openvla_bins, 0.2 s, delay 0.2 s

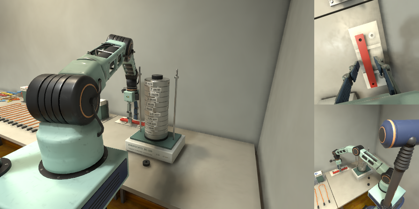R -154 87 1096, -1 95 30, 44 -26 86, 55. Base. Camera 465, 2 -95 -31

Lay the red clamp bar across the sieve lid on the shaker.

128 128 128 128 128 128 27 128 128 128
